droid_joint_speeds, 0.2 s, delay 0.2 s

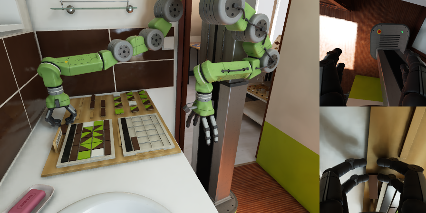R joints -8 38 27 23 146 107 -24, 652 -115 15, 0 0 -100, -100 3 0, 17, tips 18 -18 131, 18 15 131, -18 17 131, -18 -16 131. L joints 3 -64 12 146 142 114 -130, 126 200 6, 0 0 -100, 0 -100 0, 126, tips 18 74 147, 18 -74 147, -18 -74 147, -18 74 147. Torso joints 730. Base. Camera 582 801 456, -37 -83 -41, -91 41 -2

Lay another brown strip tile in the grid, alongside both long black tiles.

[0.00, -0.03, 0.03, 0.01, -0.01, 0.02, -0.01, 0.91, 0.000, 0.008, -0.002, 0.000, 0.000, 0.000, 0.000, 0.000, 0.000, 0.000, 0.000, 0.000, 0.00, 0.00, 0.00, 0.00, 0.00, -0.01, 0.01, 0.00, 0.000, 0.000, 0.000, 0.000, 0.000, 0.000, 0.000, 0.000, 0.000, 0.000, 0.000, 0.000, 0.000, 0.000, 0.000, 0.00]
